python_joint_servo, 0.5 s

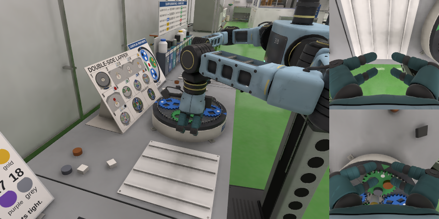R joints 73 60 -81 125 -101 89 58, 384 -194 94, 0 1 -100, -99 -12 0, 26, tips 19 -21 109, 19 21 109, -19 20 109, -19 -20 109. L joints 97 81 -96 125 -88 90 -53, 384 310 154, 1 -1 -100, -13 -99 1, 25, tips 19 21 110, 19 -21 109, -19 -21 109, -19 21 109. Torso joints 682. Base. Camera 376 834 503, 14 -87 -47, -98 -17 3
right.servo_j([1.268, 1.044, -1.417, 2.186, -1.759, 1.560, 1.010])
right.gripper.move(0.026)
right.move_thumb(0.019, -0.021, 0.109)
right.move_index(0.019, 0.021, 0.109)
right.move_middle(-0.019, 0.020, 0.109)
right.move_ring(-0.019, -0.020, 0.109)
left.servo_j([1.697, 1.408, -1.668, 2.178, -1.540, 1.572, -0.934])
left.gripper.move(0.025)
left.move_thumb(0.019, 0.021, 0.110)
left.move_index(0.019, -0.021, 0.109)
left.move_middle(-0.019, -0.021, 0.109)
left.move_ring(-0.019, 0.021, 0.109)
torso.move(0.682)
base.move(0.000, 0.000, 0.000)

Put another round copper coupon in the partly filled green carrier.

right.servo_j([1.175, 1.389, -1.449, 2.167, -1.781, 1.389, 0.246])
right.gripper.move(0.025)
right.move_middle(-0.019, 0.021, 0.109)
right.move_ring(-0.019, -0.021, 0.109)
left.servo_j([1.697, 1.406, -1.668, 2.177, -1.541, 1.573, -0.933])
